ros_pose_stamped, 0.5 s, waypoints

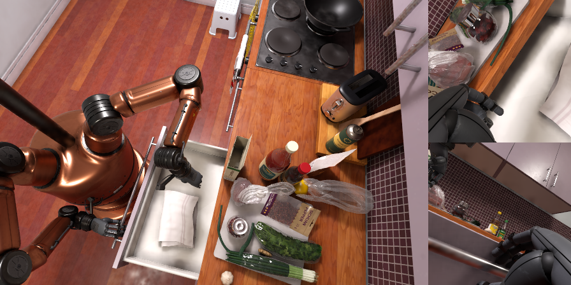R 350 24 811, 41 74 -53, 64 18 75, 35, tips 13 15 104, 18 63 105, 4 63 105, -11 64 103. L 361 325 928, -18 -13 -97, -76 -62 22, 50, tips 9 11 102, 12 -67 105, 5 -37 62, -8 -34 56. Camera 549 261 1833, -29 24 -93, 52 85 6
right_pose: {position: {x: 0.3503, y: 0.0240, z: 0.8108}, orientation: {x: 0.419, y: 0.767, z: 0.485, w: 0.002}}
right_gripper: {position: 0.0354}
right_thumb: {thumb_x: 0.0128, thumb_y: 0.0153, thumb_z: 0.1044}
right_index: {index_x: 0.0180, index_y: 0.0632, index_z: 0.1051}
right_middle: {middle_x: 0.0036, middle_y: 0.0634, middle_z: 0.1050}
right_ring: {ring_x: -0.0106, ring_y: 0.0637, ring_z: 0.1025}
left_pose: {position: {x: 0.3608, y: 0.3253, z: 0.9278}, orientation: {x: 0.897, y: -0.427, z: -0.052, w: 0.099}}
left_gripper: {position: 0.0504}
left_thumb: {thumb_x: 0.0085, thumb_y: 0.0113, thumb_z: 0.1025}
left_index: {index_x: 0.0122, index_y: -0.0668, index_z: 0.1049}
left_middle: {middle_x: 0.0051, middle_y: -0.0366, middle_z: 0.0621}
left_ring: {ring_x: -0.0084, ring_y: -0.0337, ring_z: 0.0557}

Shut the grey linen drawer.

right_pose: {position: {x: 0.3505, y: 0.0242, z: 0.8111}, orientation: {x: 0.419, y: 0.767, z: 0.485, w: 0.001}}
right_gripper: {position: 0.0205}
right_thumb: {thumb_x: 0.0129, thumb_y: 0.0230, thumb_z: 0.1045}
right_index: {index_x: 0.0175, index_y: 0.0559, index_z: 0.1051}
right_middle: {middle_x: 0.0036, middle_y: 0.0544, middle_z: 0.1051}
right_ring: {ring_x: -0.0106, ring_y: 0.0527, ring_z: 0.1025}
left_pose: {position: {x: 0.3610, y: 0.3255, z: 0.9281}, orientation: {x: 0.898, y: -0.426, z: -0.049, w: 0.098}}
left_gripper: {position: 0.0503}
left_thumb: {thumb_x: 0.0084, thumb_y: 0.0115, thumb_z: 0.1030}
left_index: {index_x: 0.0122, index_y: -0.0669, index_z: 0.1049}
left_middle: {middle_x: 0.0054, middle_y: -0.0369, middle_z: 0.0618}
left_ring: {ring_x: -0.0084, ring_y: -0.0337, ring_z: 0.0559}
